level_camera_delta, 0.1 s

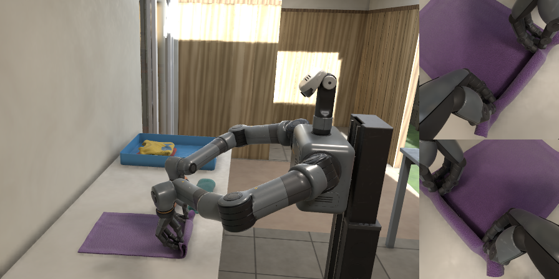R -78 768 1344, 64 77 -7, -76 61 -21, 0, tips 18 45 121, 25 59 125, 6 57 124, -13 52 121. L -88 768 1175, 65 76 -5, 71 -62 -33, 0, tips 18 -43 121, 25 -60 125, 6 -59 125, -13 -52 121. Base. Camera 1605, 1 30 95, 100 -3 0

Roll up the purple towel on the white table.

R499501500t503524487i498479491m500492496r500500500 L499501500t502474486i498522490m500510495r500500500 B500500500
